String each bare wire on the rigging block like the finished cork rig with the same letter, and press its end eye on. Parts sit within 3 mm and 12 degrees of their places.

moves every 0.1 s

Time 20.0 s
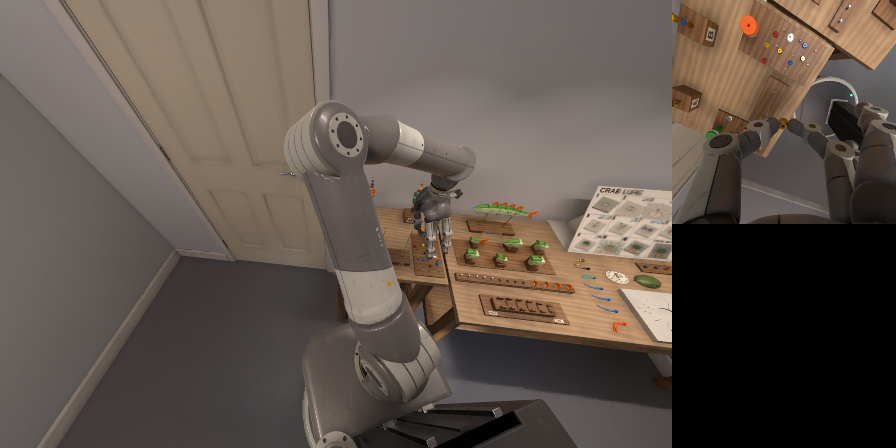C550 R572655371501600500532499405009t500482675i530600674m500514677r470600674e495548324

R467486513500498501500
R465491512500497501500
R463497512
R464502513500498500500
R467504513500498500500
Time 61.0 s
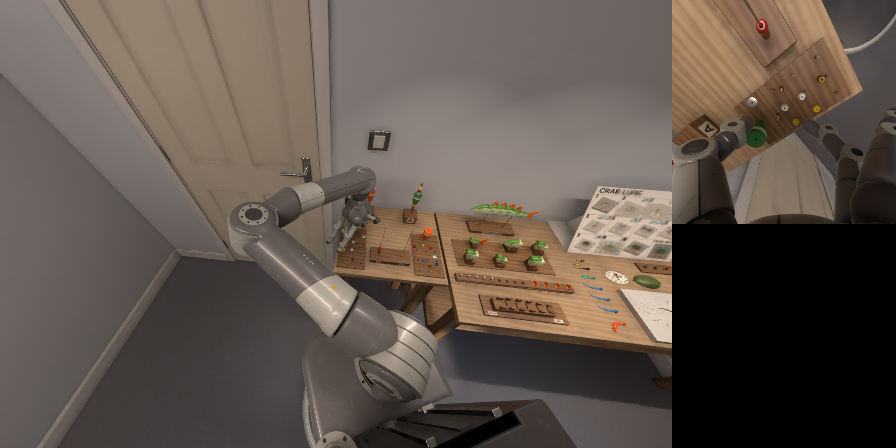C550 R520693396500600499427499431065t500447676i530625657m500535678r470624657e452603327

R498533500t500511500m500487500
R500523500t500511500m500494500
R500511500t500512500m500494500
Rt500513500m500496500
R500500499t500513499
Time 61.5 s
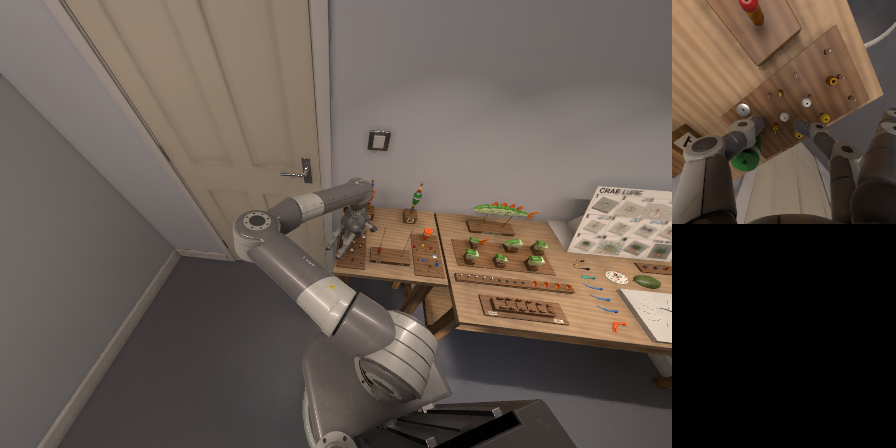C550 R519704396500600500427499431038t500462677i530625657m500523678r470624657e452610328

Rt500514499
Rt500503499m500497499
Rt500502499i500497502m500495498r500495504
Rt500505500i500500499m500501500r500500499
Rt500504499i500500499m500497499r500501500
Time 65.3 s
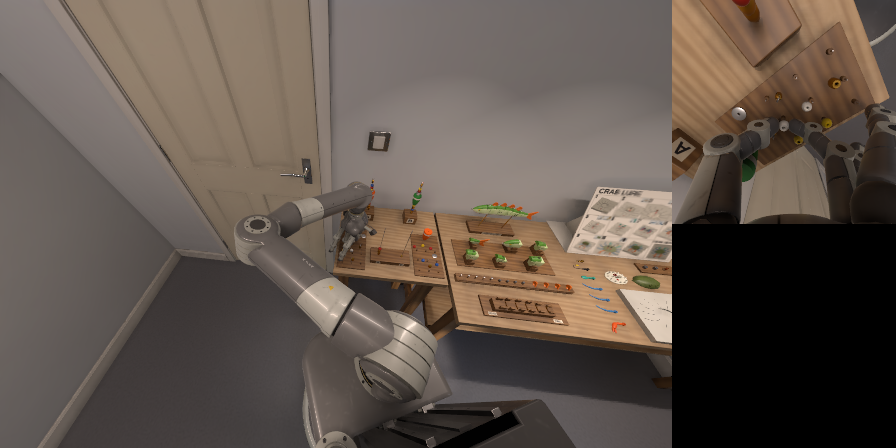C550 R519708395500600500427500431011t500482676i530610668m500516678r470608670e451613328

R499482500i500496502r500498501
R501481500i500499500r500498501
R502476500
R502468499i500500499
R503463498
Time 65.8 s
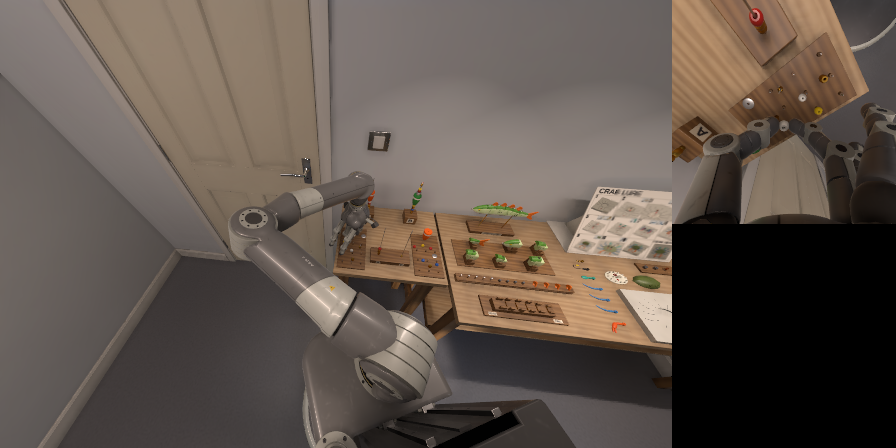C550 R519694395500600500427500431011t500482676i530606670m500516678r470606671e451604326

R506463496
R508464495
R510465495
R511466495
R511466494
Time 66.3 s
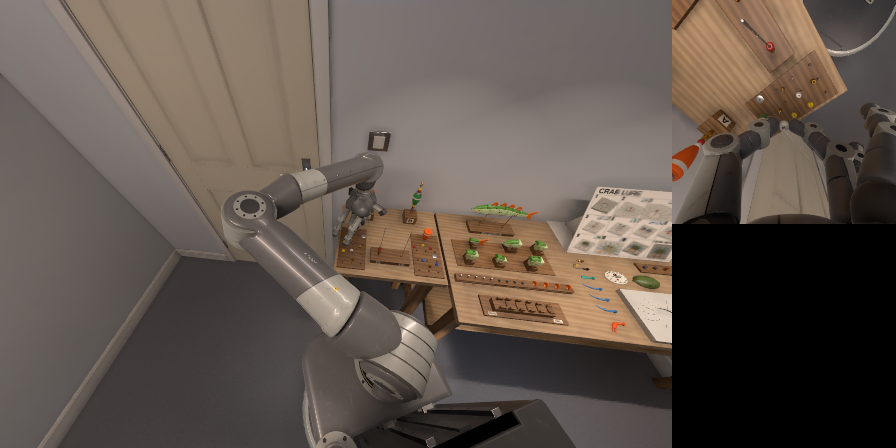C550 R524674393499600500427500431011t500482676i530605670m500516678r470605671e454589324

R513467493
R515469492499499500500
R519474489499498500500
R524480487499497500500
R528488483500496500500
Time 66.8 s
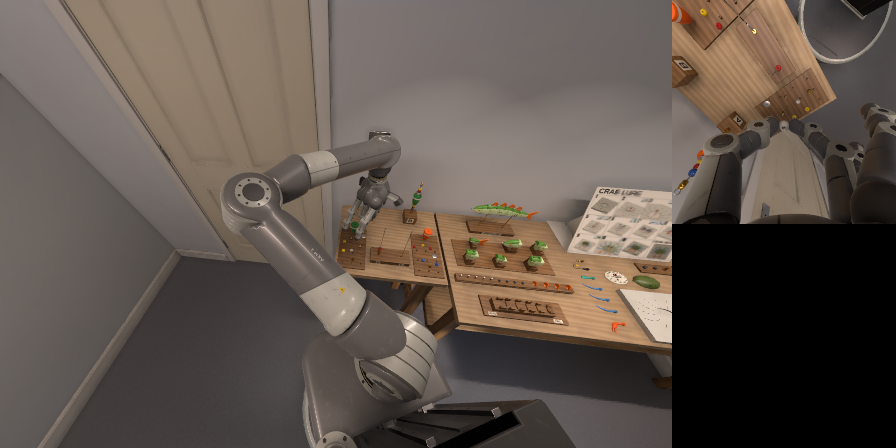C550 R533659387499600499430499429011t500482676i530605670m500516678r470605671e460577322

R531495481500495500500
R528500483
R522503487499498499500
R513505493
R504505498
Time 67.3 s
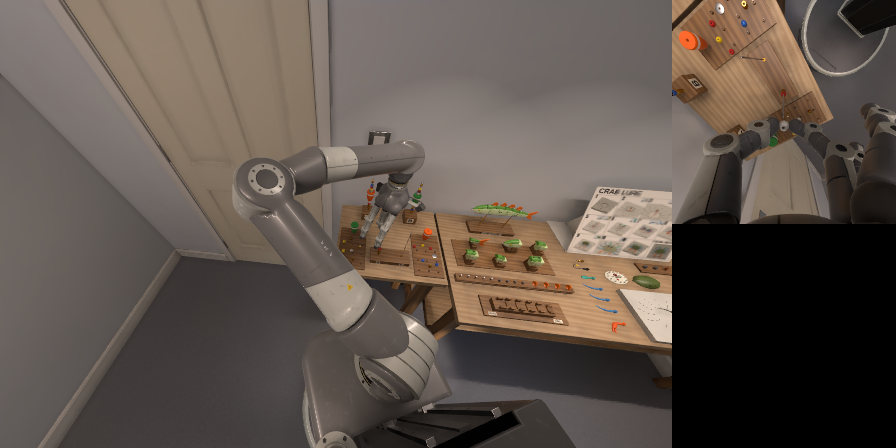C550 R546658380500600499434499425011t500482676i530605670m500516678r470605671e466572325

R500505500
R499505500
R500503500
R501502500
hold
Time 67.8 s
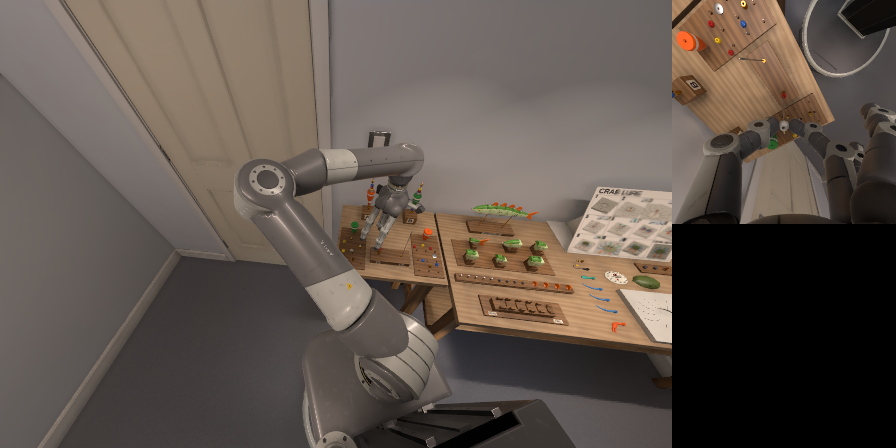C550 R546661380500600499434499425011t500482676i530605670m500516678r470605671e465573326

R500501500
hold
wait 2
R500501500
hold
R500502500
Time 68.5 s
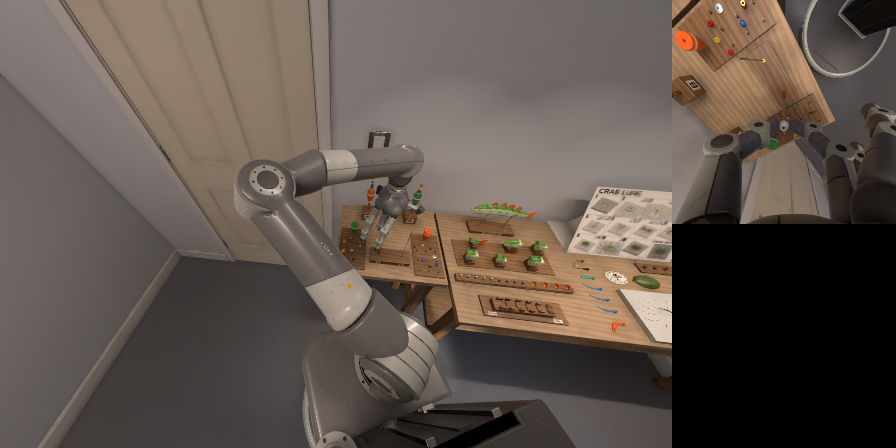C550 R546661380500600499434499425011t500482676i530605670m500516678r470605671e465573326

R500503500
R500504500
R500505500
R500505500
R500505499
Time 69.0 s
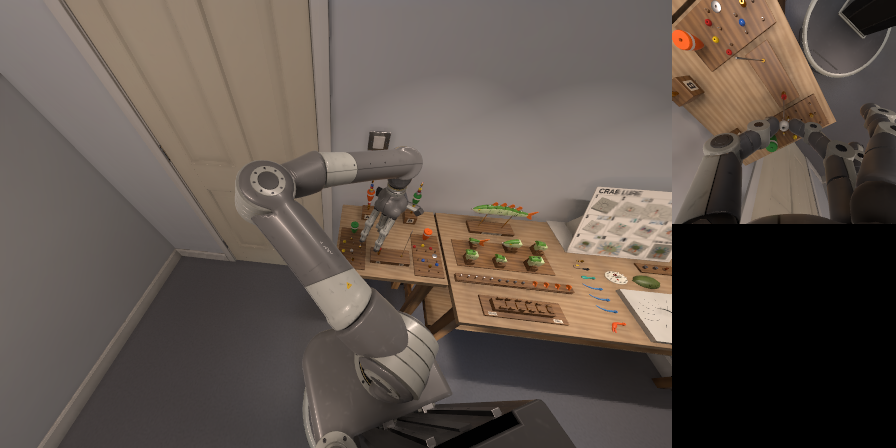C550 R546664380500600499434499425011t500482676i530605670m500516678r470605671e465575327

R500505499
R501505500
R501505500
R501504500
R500502499
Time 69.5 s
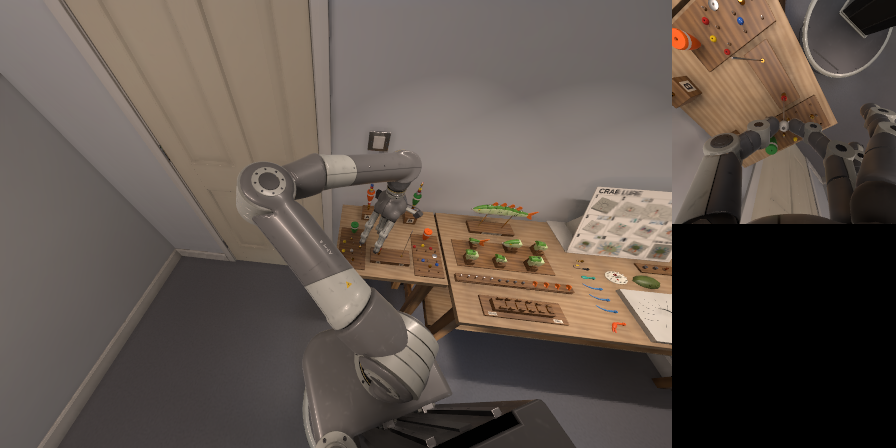C550 R546666380500600499434499425011t500482676i530605670m500516678r470605671e465576327

R500501499
hold
hold
Rt500503499i500500501m500496499
Rt500501500i500500501m500499500
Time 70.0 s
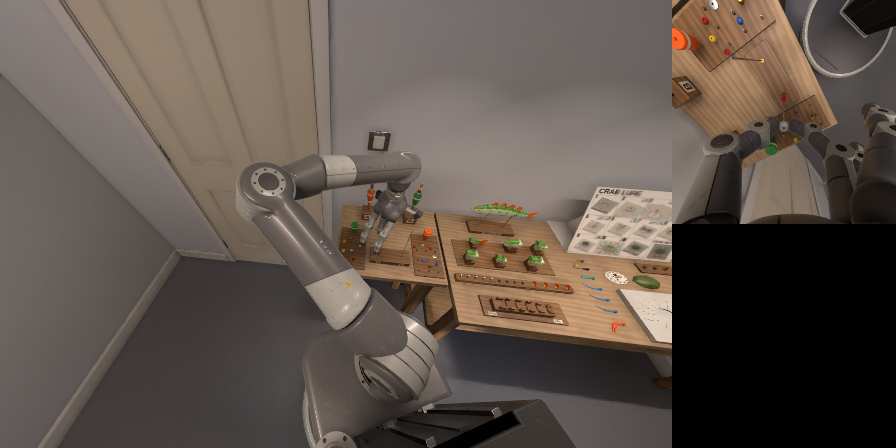C550 R546666379500600499434499425011t500482676i530606670m500516678r470605671e465576327

Rt500499500i500499500m500501500
Rt500498500i500499500m500502500
Rt500496500m500503500
Rt500495500m500504500
Rt500496500i500504498r500503498
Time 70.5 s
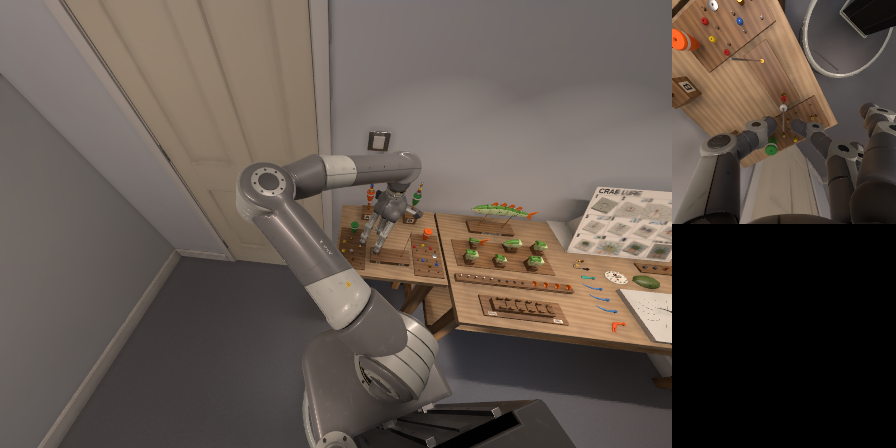C550 R546666379500600499434499425019t500477676i530605671m500520678r470606671e465576327

Ri500511493r500511493
Ri500512492r500514491
Ri500512492r500513491
Ri500508494r500509493
Ri500507495
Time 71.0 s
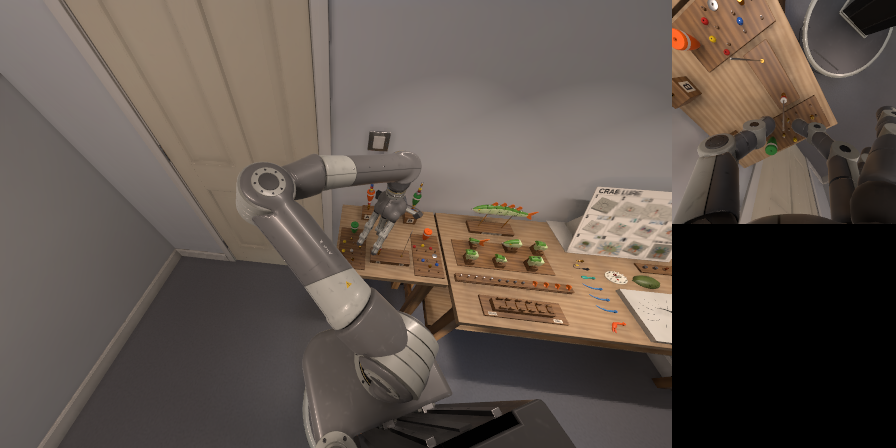C550 R546666379500600499434499425022t500476676i530620661m500521678r470622660e465576327

Ri500505496r500503497
Rr500502498
hold
R500498500t500497500i500501499m500504500r500504497
R500491500t500489500m500512500
R501483501t500487500m500514500r500502498
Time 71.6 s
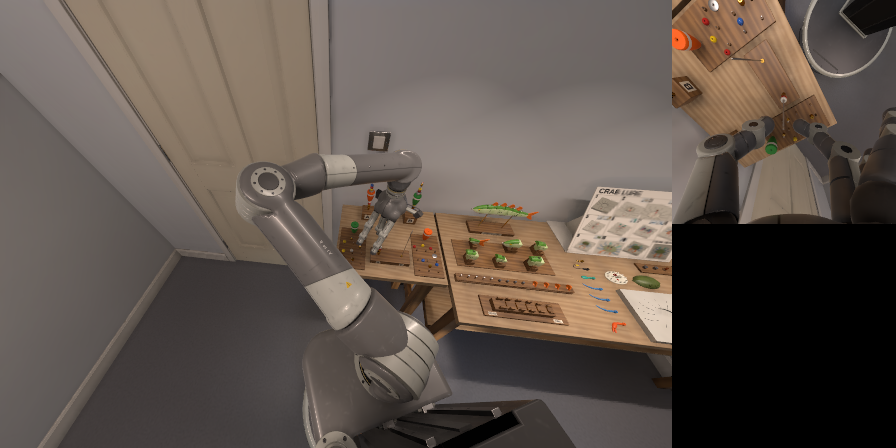C550 R546665379500600499434499425028t500473676i530624657m500525678r470624658e465575327

R509479503500499500500
R518479507500498500500
R528484511500497500500
R533491513500496500500
R535497513500496500500
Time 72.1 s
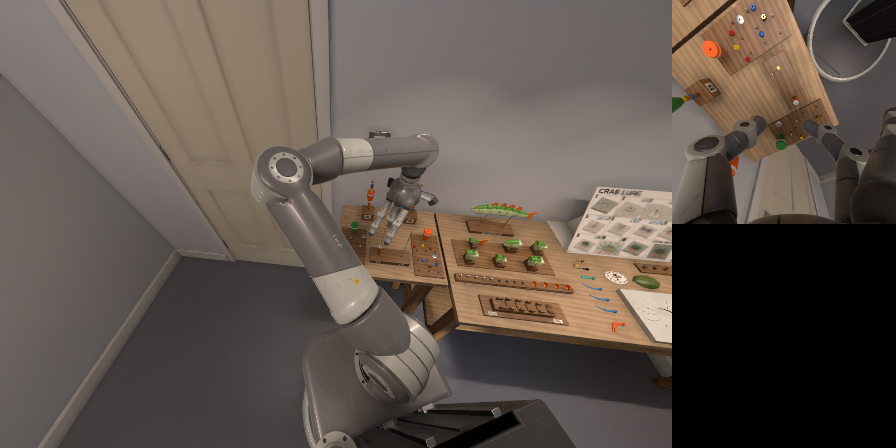C550 R557656384500600499437499422049t500463676i530625657m500535679r470625657e475569332

R536500513500496500500
R538501513501495500500
R539500514501495500500
R539501514501496500500
R538502514501496499500
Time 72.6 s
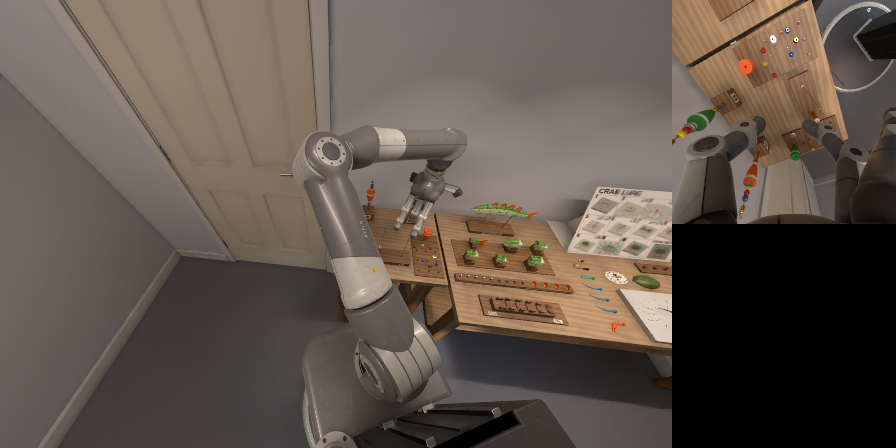C550 R578656392499600499444499417050t500463676i530625657m500535679r470625657e494569344

R538503514501497499500
R537503514
R532509513501499500500
R526517511
R519527508501499499500
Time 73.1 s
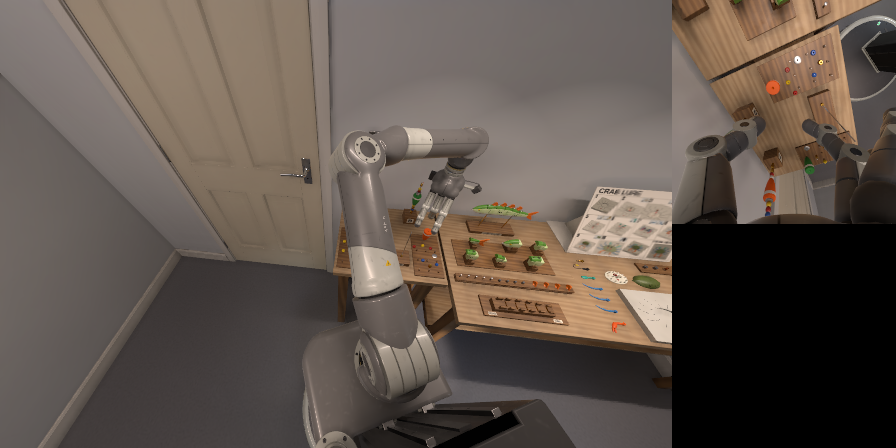C550 R595659398499600499447499415050t500463676i530625657m500535678r470625657e511575353

R513535506
R511538505
R510538504
R506539502
R503539500
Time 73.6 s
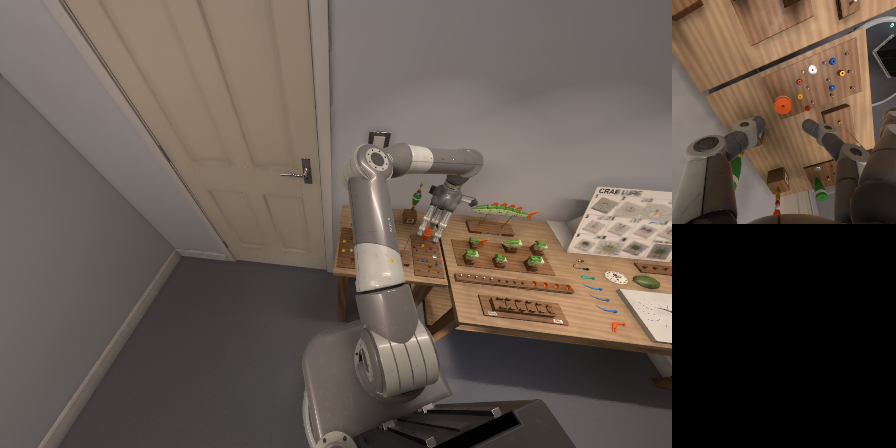C550 R603681401500600499448499415050t500463676i530625657m500536678r470625657e517587359

R500532500
R499522500
R499512499
hold
hold
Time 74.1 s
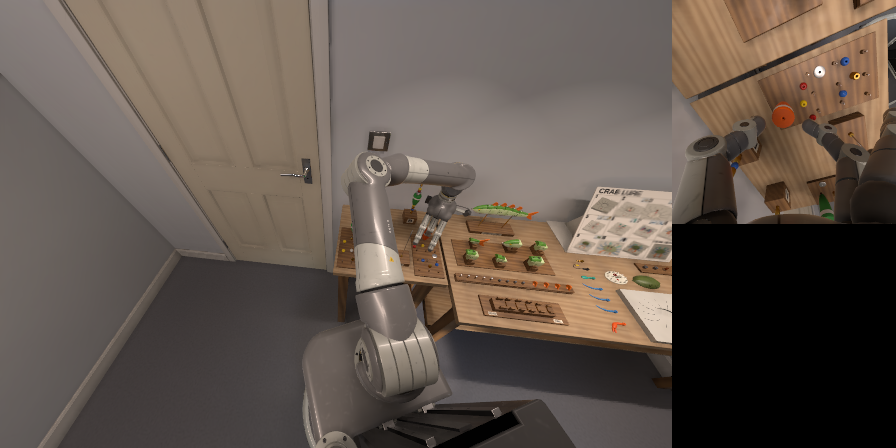C550 R603691401500600500448500415050t500463676i530625657m500536678r470625657e518592361

hold
R499503501
R499507501
R499511501
R500514500
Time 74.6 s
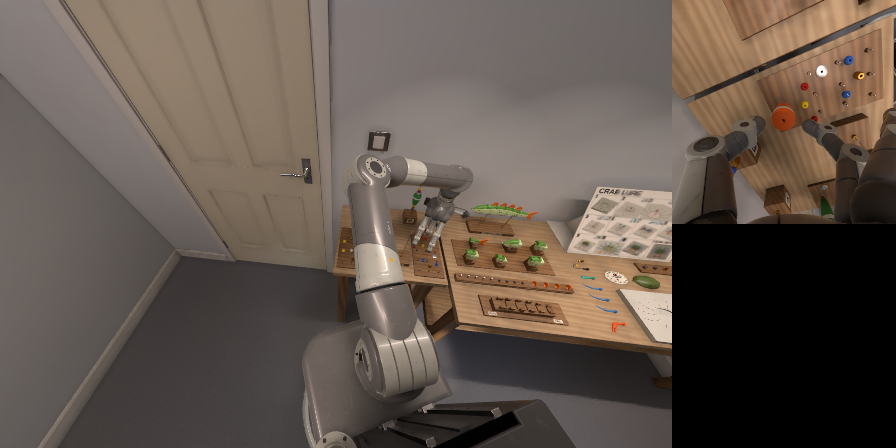C550 R603695402500600500448500415050t500463676i530625657m500536678r470625657e517594361

R500514500
R501512500
R501509500
R500506500
hold
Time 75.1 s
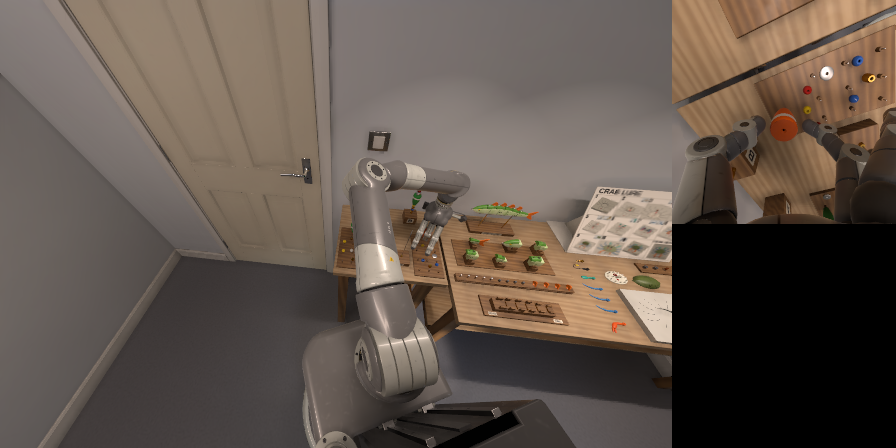C550 R603700402500600500448500415050t500463676i530625657m500536678r470625657e518597362

hold
hold
Rt500505500m500495500
Rt500506500m500494500
hold
Rt500506500m500494500
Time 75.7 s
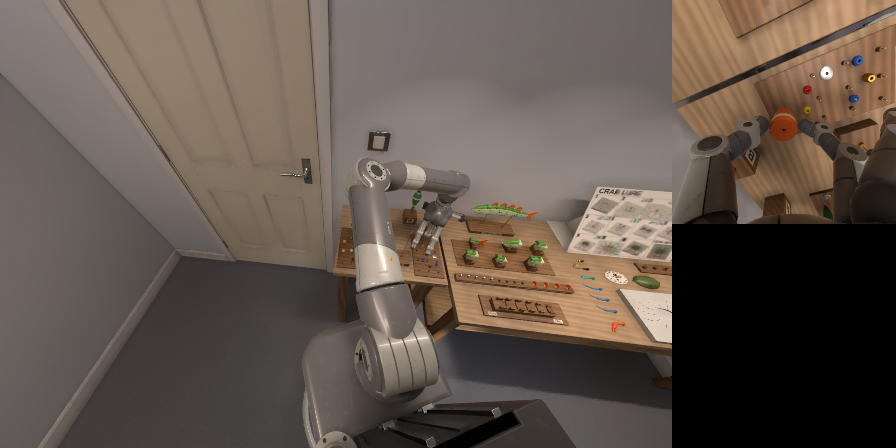C550 R603700402500600500448500415039t500468676i530625657m500530678r470625657e518597362

Rt500506500m500494500
Rt500506500m500494500
Rt500501499m500498499
Rt500503499i500498502m500493498r500498502
Rt500506498i500493506m500489496r500493506
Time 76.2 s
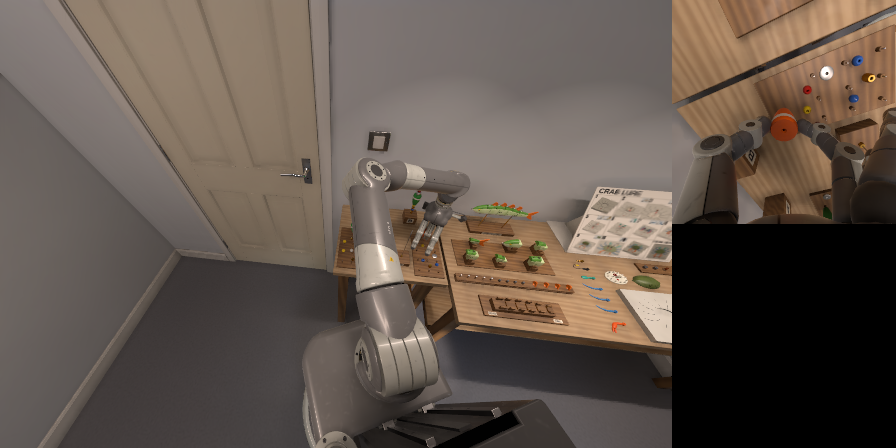C550 R603700402500600500448500415033t500471676i530624658m500527678r470624658e518597362

Rm500490497
Rt500507498i500492506r500492506
Ri500492506r500492506
Ri500492506r500492506
Ri500492505r500492505
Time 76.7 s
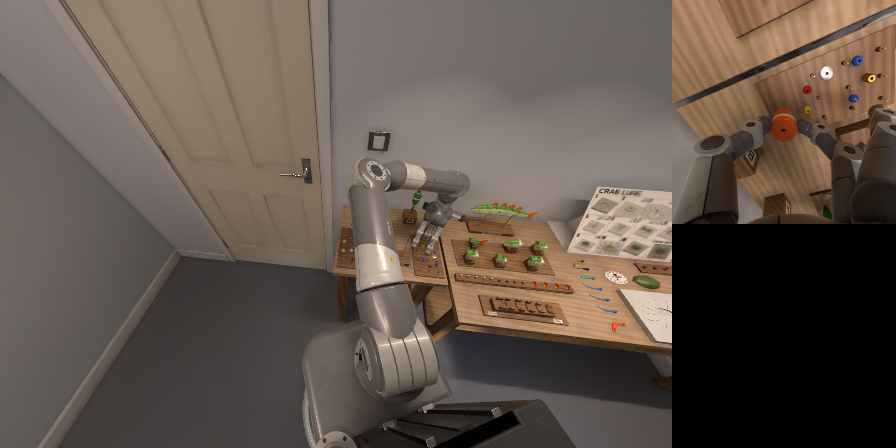C550 R603700402500600500448500415032t500471676i530612667m500526678r470612667e518597362

Ri500492505r500492505
Ri500492505r500492505
R500498500i500492505r500492505
R500496500i500492505r500492504
R500493500
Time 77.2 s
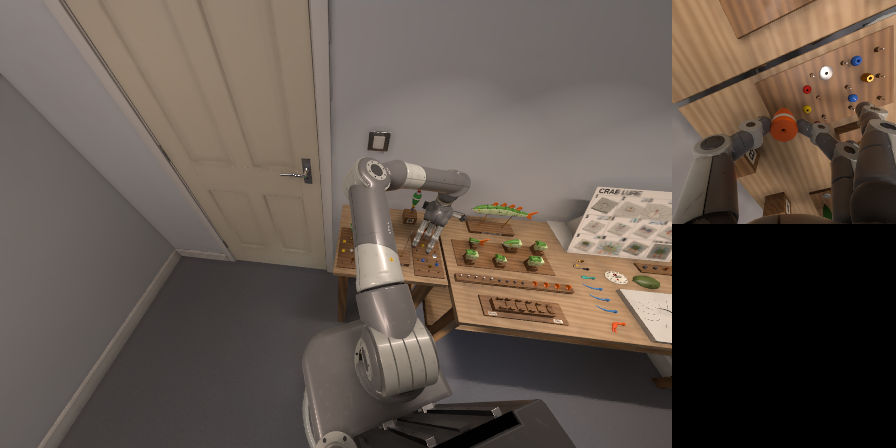C550 R603699402500600500448500415031t500471676i530600674m500526678r470599674e518597362

R499490500
R499487500i500499500r500496502
R500483500e498494498
R501476499
R500471499i500498500r500499500
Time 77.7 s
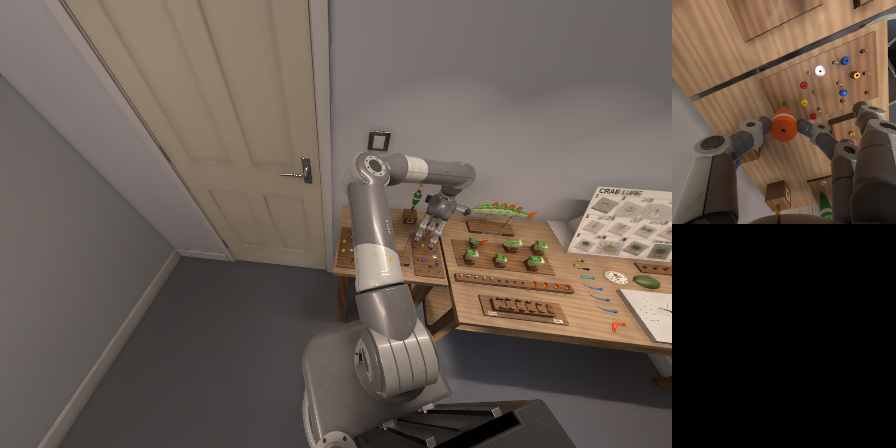C550 R603689401500600500448500415031t500471676i530598675m500526678r470595677e517592361

R498473499499499500500
R496477499499497501500i500497501
R494473499500495500500
R493465497500493500500
R490461496500492500500
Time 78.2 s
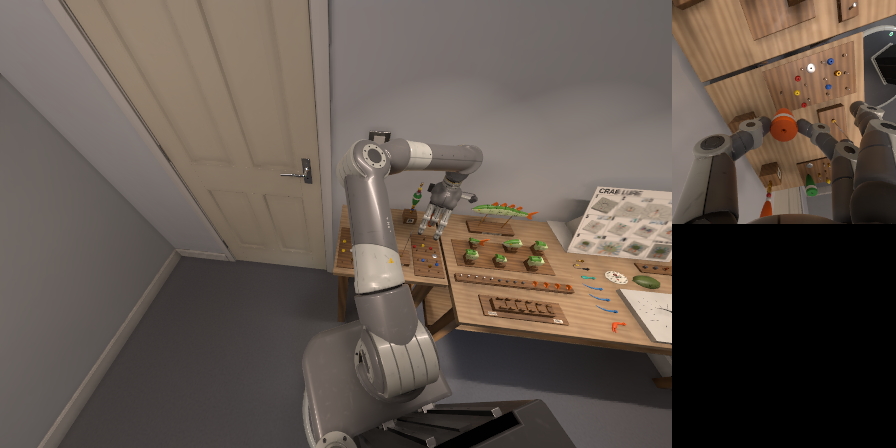C550 R600672400500600500455500410031t500471676i530594676m500526678r470595676e515581357

R490461496499492500500
R490461496499492501500
R489462496500492501500
R486466494500491500500
R480471491499490500500
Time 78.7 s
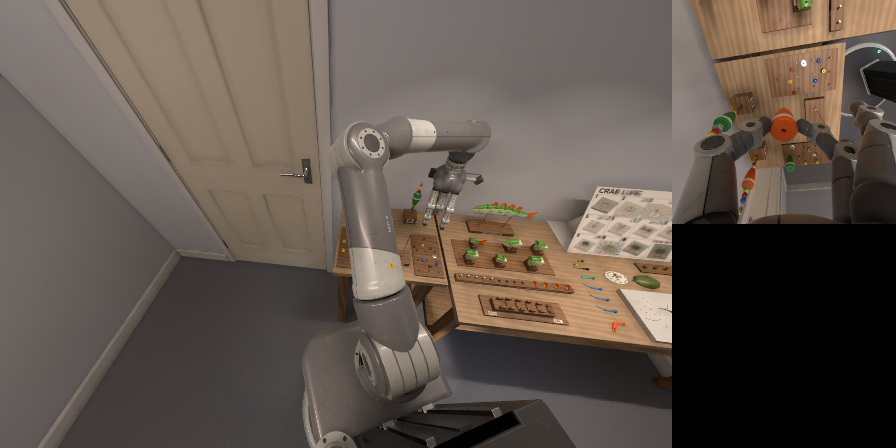C550 R593652398501600500471500404031t500471676i530594676m500526678r470595676e510567348

R473478489499490500500
R468484488499490500500
R464491487499492501500
R462497486499494501500e472489479
R463500485500495500500
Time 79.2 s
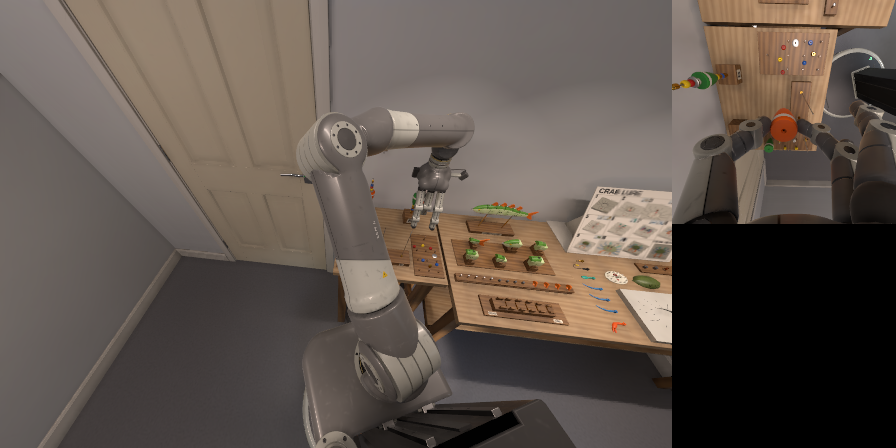C550 R574646390501600500486500401031t500471676i530594676m500526678r470595676e497557335

R464500485499496500500
R464500485499496501500
R463500486499496501500
R462501486499496500500
R464502487499496500500
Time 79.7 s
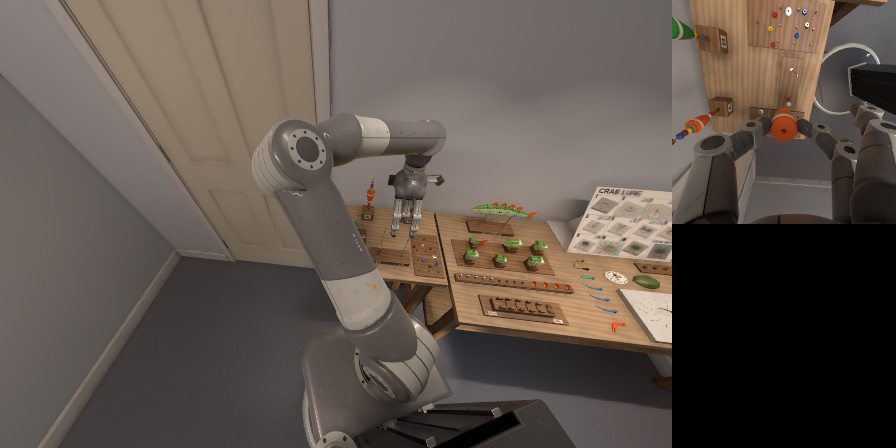C550 R554646382501600500494500400031t500471676i530594676m500526678r470595676e482553321

R471503489499496501500
R481504492
R490506497500499500500
R497506499
R500505500
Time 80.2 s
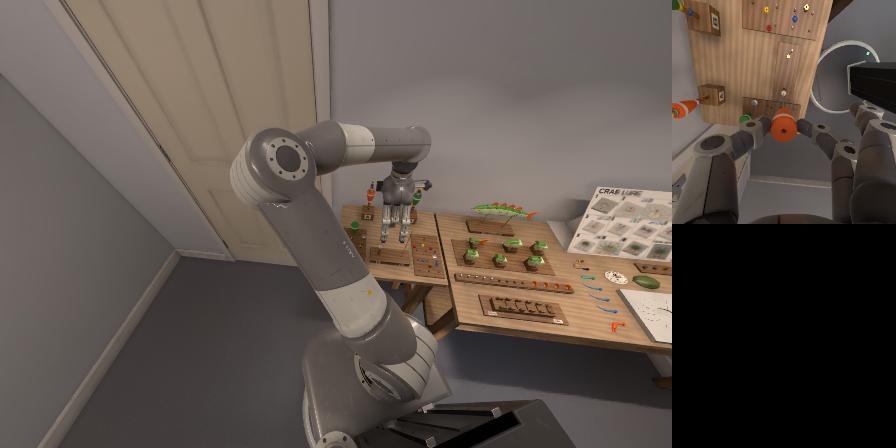C550 R547649379501600500497500400031t500471676i530594676m500526678r470595676e476553315

R500504500
R500503500
R499502500
hold
hold
hold
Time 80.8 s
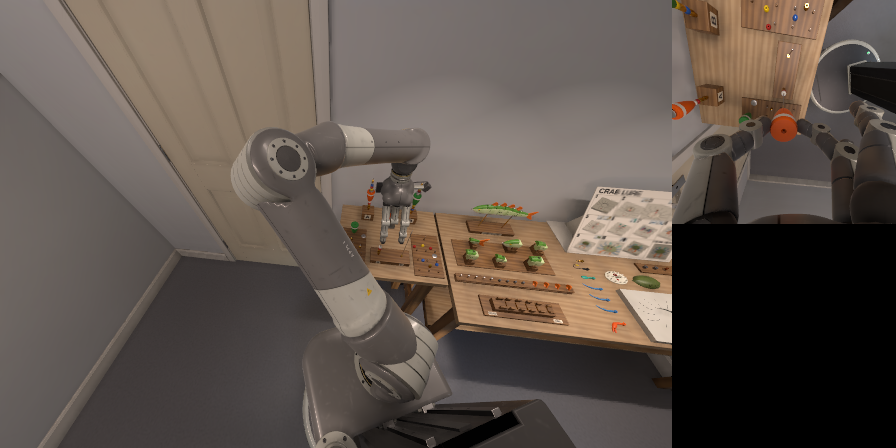C550 R546650380500600500497500400031t500471676i530594676m500526678r470595676e476553316

R500502500
R500503500
R500505500
R500506500
R500505500
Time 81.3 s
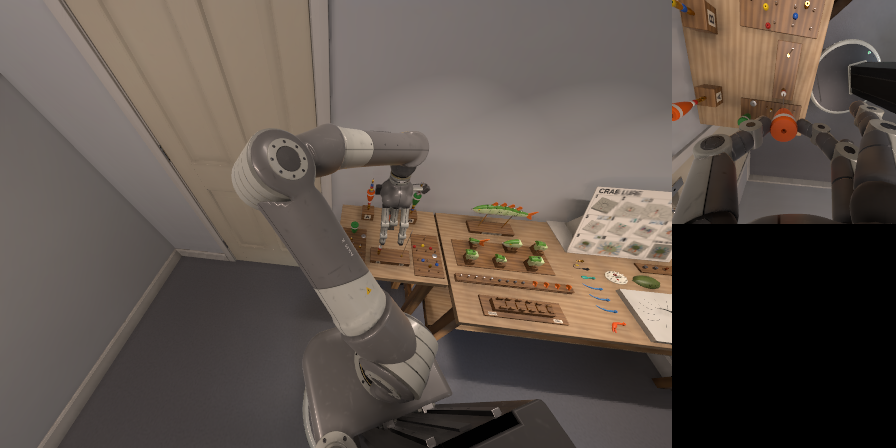C550 R546652380500600500497500400031t500471676i530594676m500526678r470595676e476554316

R501504500
R501505500
R500506500
R500507500
R499507500
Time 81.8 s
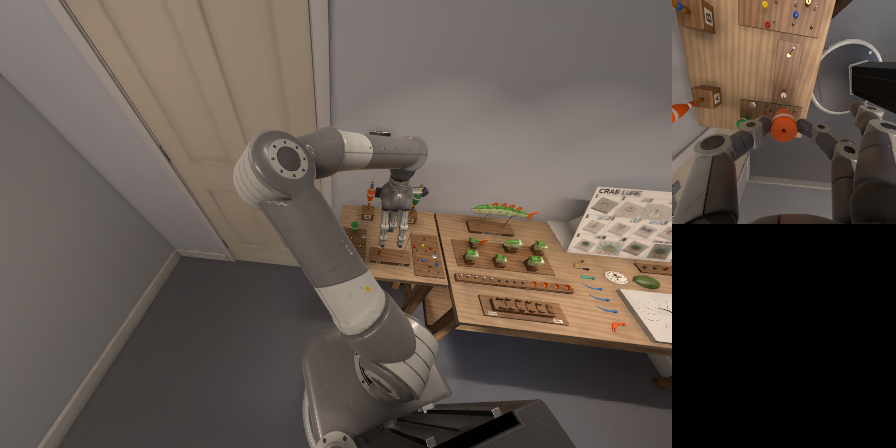C550 R547656380500600500497500400031t500471676i530594676m500526678r470595676e475555318

hold
hold
hold
R501503500
R501507500
R501511500
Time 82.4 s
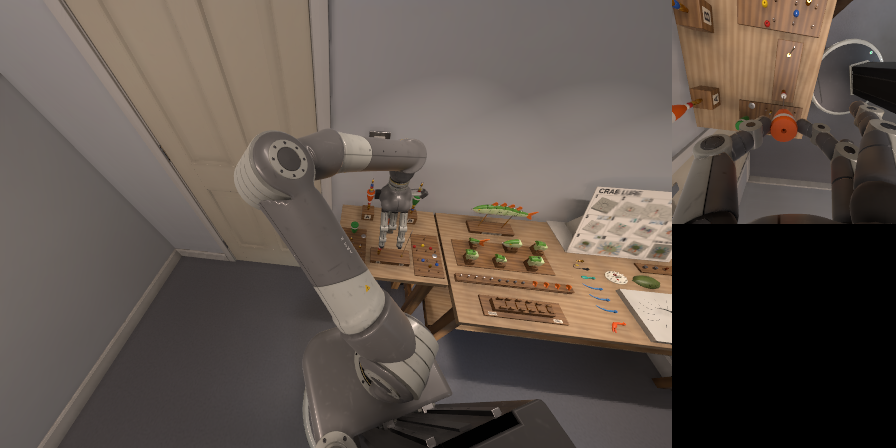C550 R546657380500600500497500400031t500471676i530594676m500526678r470595676e475556319

R500513500
R500513500
R501512500
R501512500
R500512500
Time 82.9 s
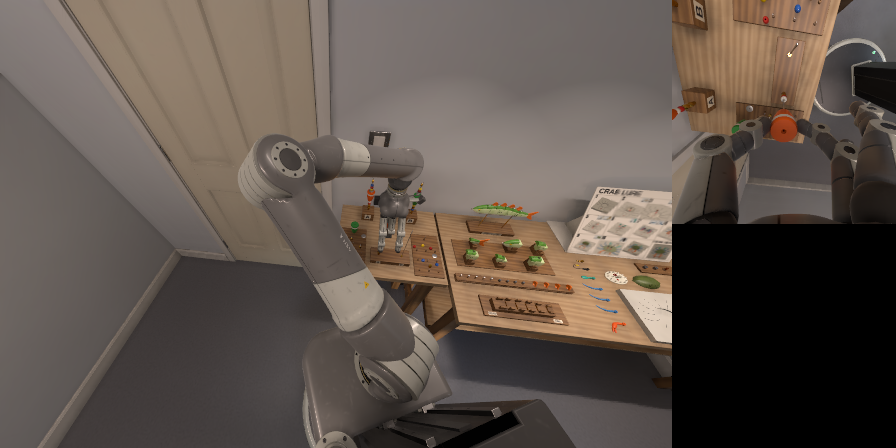C550 R547665380500600500497500400031t500471676i530594676m500526678r470595676e475559322

R500510500
R500507500
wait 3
Rt500503499m500496499
Rt500501500m500499500
Rt500498500m500501500
Rt500497500m500503500
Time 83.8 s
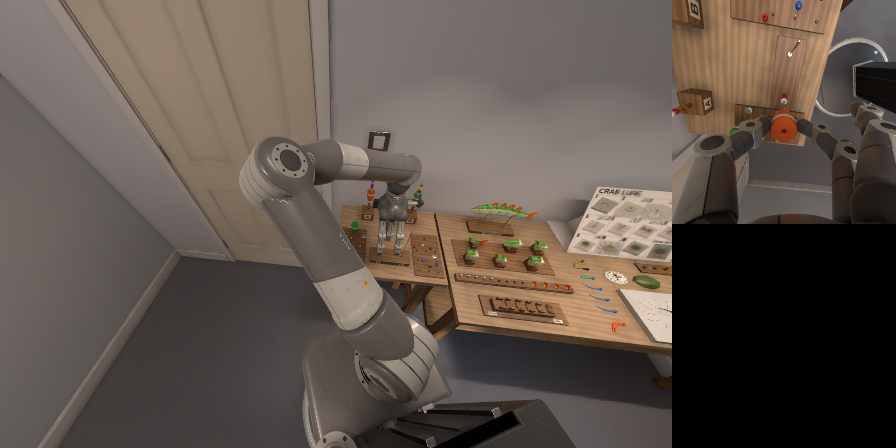C550 R546668380500600500497500400033t500471676i530594676m500527678r470595676e474561323

Rt500496500m500504500
Rt500494500i500509496m500506500r500509496
Rt500496500i500519490r500517491
Ri500520489r500517490
Ri500516489r500516489
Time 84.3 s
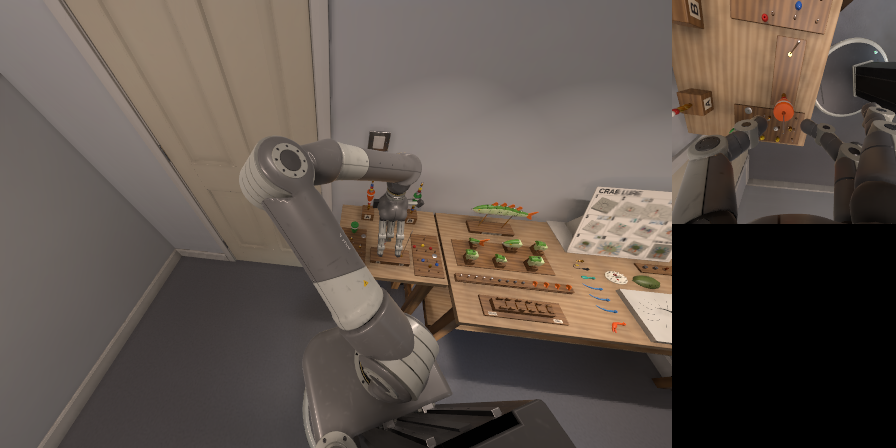C550 R546668380501600500497500400045t500465676i530607670m500533678r470606671e474561323

Ri500511491r500514489
Ri500505496r500511492
Rr500507495
Rr500504497
Ri500505496
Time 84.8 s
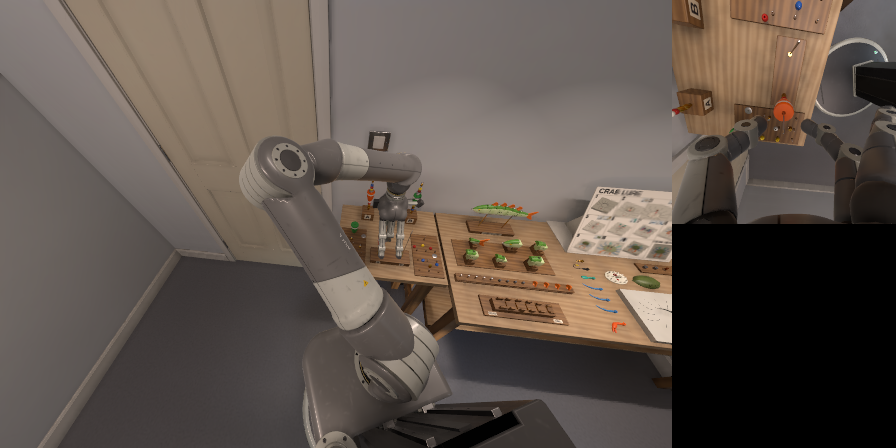C550 R546668380500600500497500400046t500465676i530619662m500534678r470624658e474561323

Ri500505496
R500496499t500509500m500491500
R500487499t500513500m500487500
R498479499500498500500m500487500
R496473500500496500500t500508498i500499501m500488497r500499500
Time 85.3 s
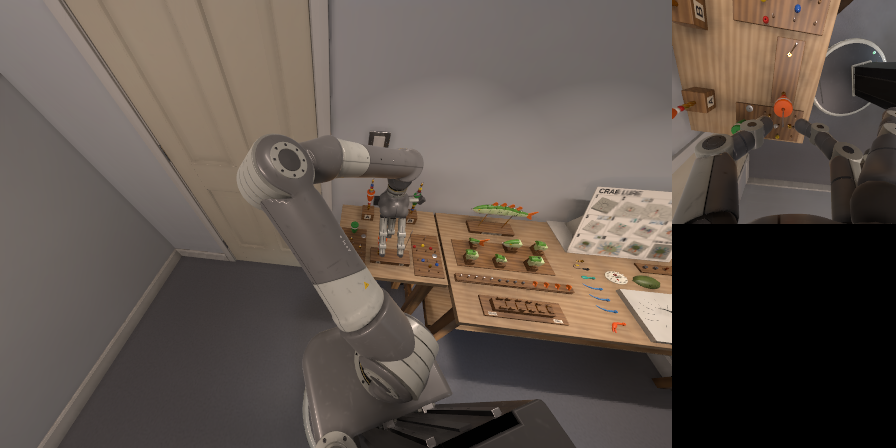C550 R546663379501600500498500400025t500474676i530624657m500523678r470624658e474558320

R492476499500492500500t500503500i500500499m500497500r500501499
R487484497499487500500t500509497i500498501m500487495r500500499
R485492497499483500500t500516494i500495504m500477490r500499501
R485497498500483500500t500499501i500502499m500503501r500505496
R486500497500483501500t500495502r500505496
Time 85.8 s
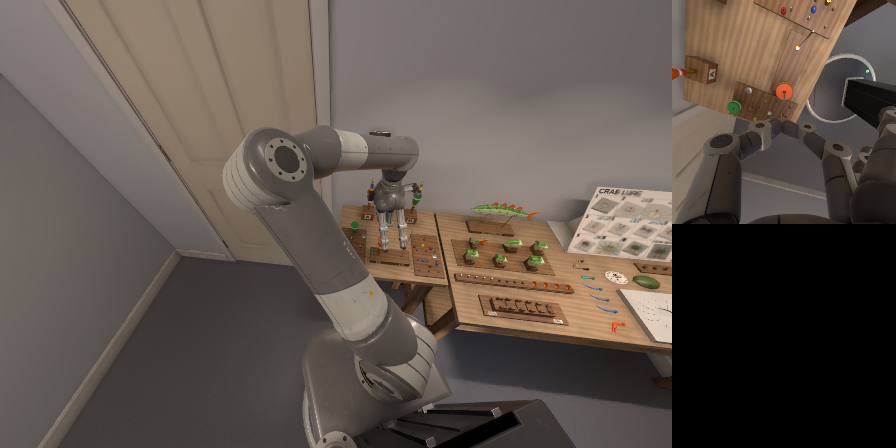C550 R540655379501600500523500403000t500485673i530622659m500506673r470620661e475551311

R486501497500483501500
R486504498500483500500
R485510498500484500500r500501499
R484519498500486500500
R484529497500487500500
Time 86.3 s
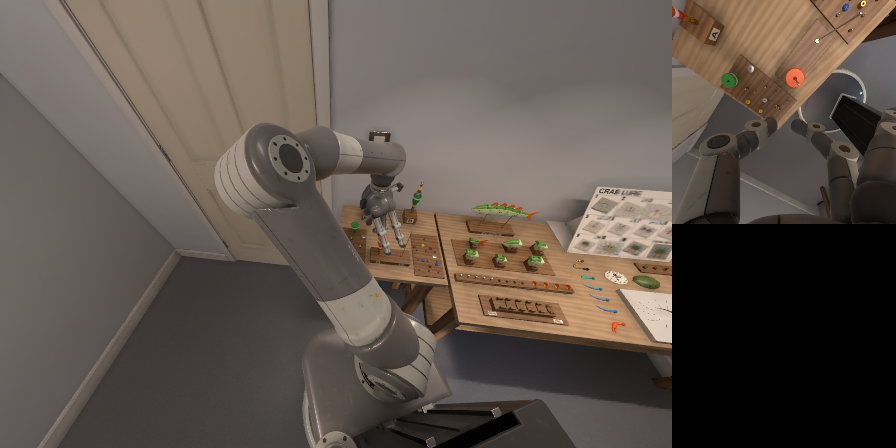C550 R531660377500600500551500414018t500479676i530624657m500520678r470624657e476548307

R483535497500488500500
R483536497500488500500
R485536497500491500500
R487537496
R487538496
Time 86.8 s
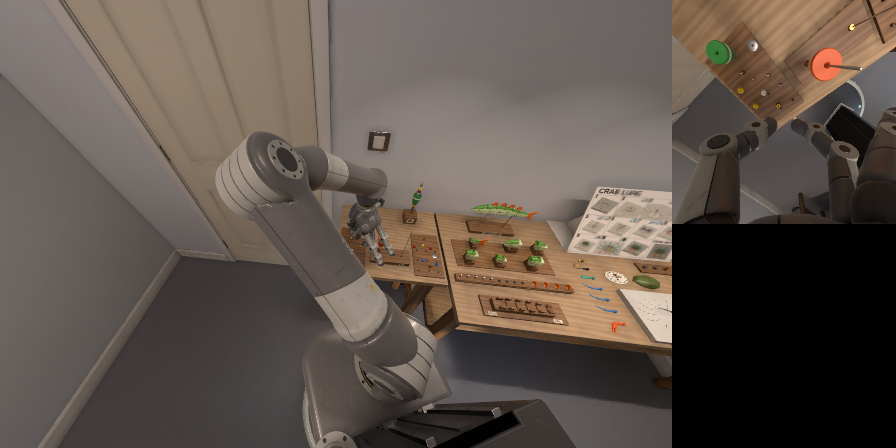C550 R523680375500600499566499425018t500479676i530624657m500520678r470625657e473554312

R486537497501500500500
R488537498
R493538498
R497535499
R499526500
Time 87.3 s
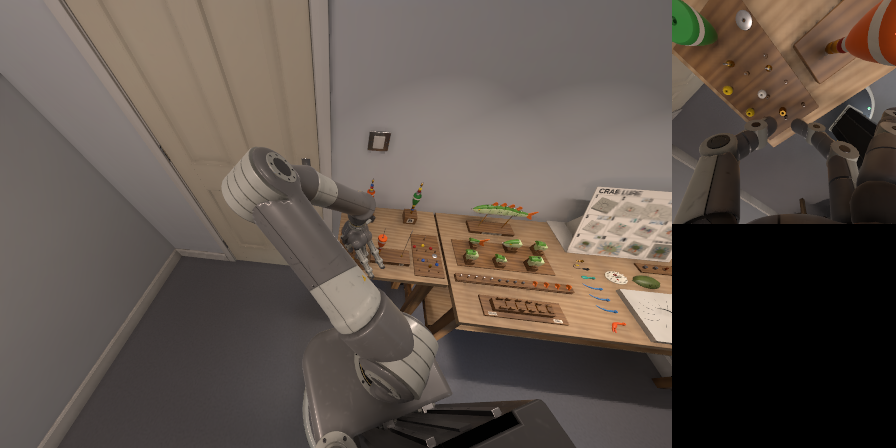C550 R518701374501600499566499425018t500479676i530624657m500520678r470625657e468565321

R500515500
R500506499
hold
hold
hold
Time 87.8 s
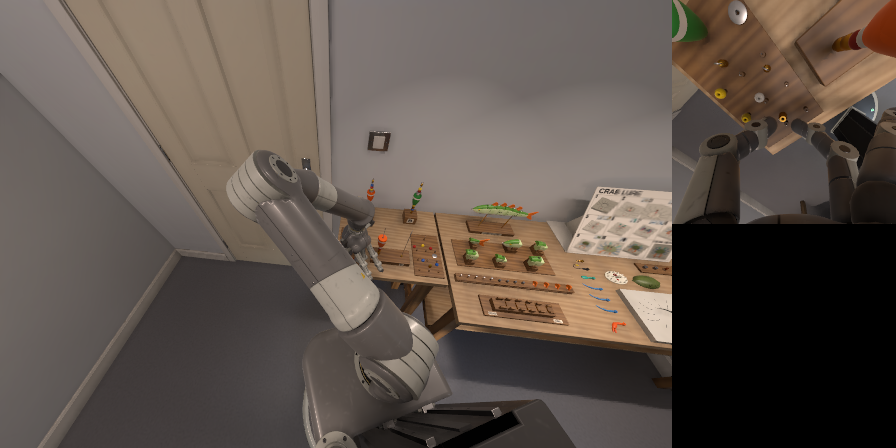C550 R517705374500600500566500425018t500479676i530624657m500520678r470625657e468567323

R500501501500496500500
R499503501500492500500
R499504501500493500500
R499505500500495500500
R499507500
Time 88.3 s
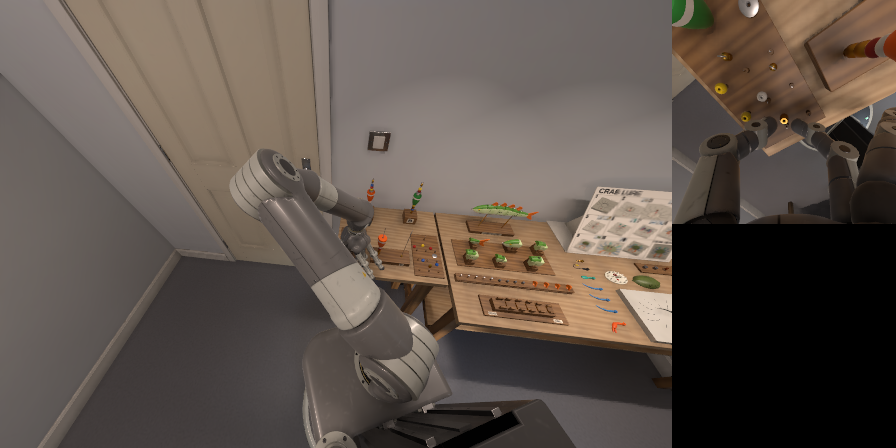C550 R517707374500600500573500432018t500479676i530624657m500520678r470625657e469567324

R500508500
R500508500
R500507500
R500505500
R499503500
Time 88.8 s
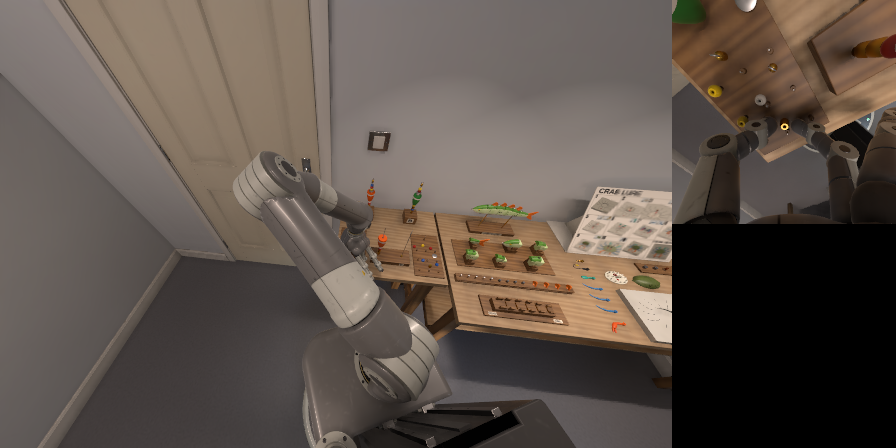C550 R517711375501600500573500432018t500479675i530624657m500520678r470625657e469570327

hold
hold
R500501499t500499501
R501501499t500498501
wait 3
Rt500504500m500495500
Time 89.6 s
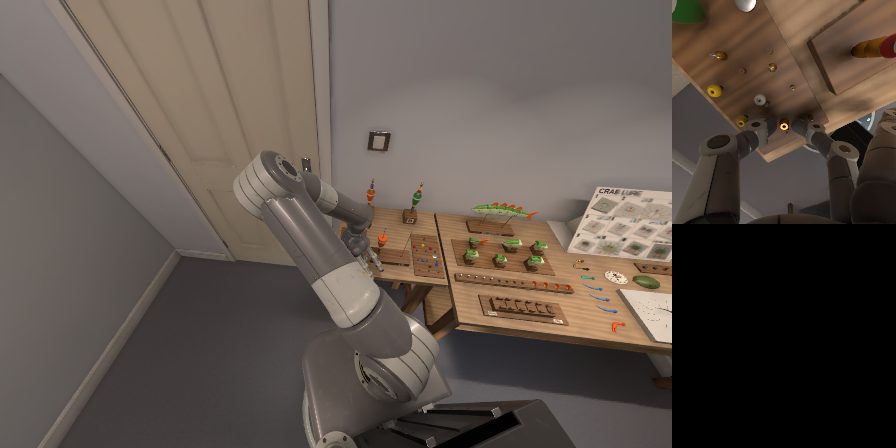C550 R517711375500600500573500432018t500478676i530624657m500520678r470625657e469570327

Rt500505500
Rm500495500
Rt500505500m500495500
Rt500501500m500499500
Rt500503499i500499501m500495498r500498502
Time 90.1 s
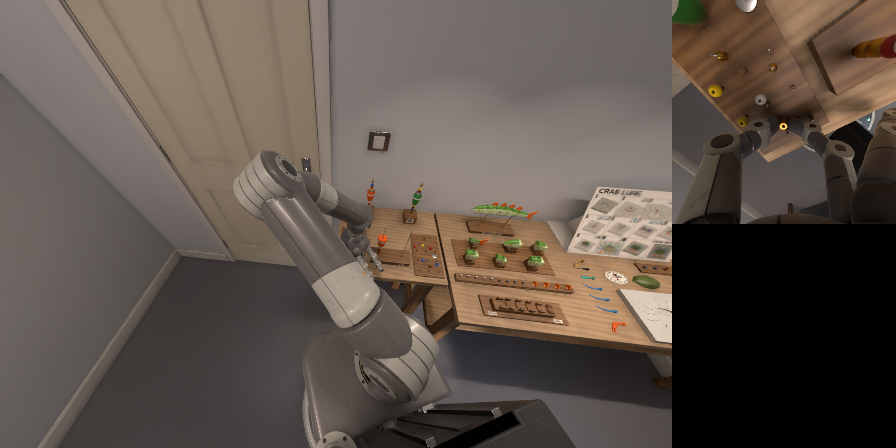C550 R517710375500600500573500432011t500481676i530624657m500515679r470625657e469569327

Rt500505498i500495505m500493497r500493506
Ri500492507
Rt500506498i500491507m500492497r500492506
Ri500492506r500492506
Rr500492506
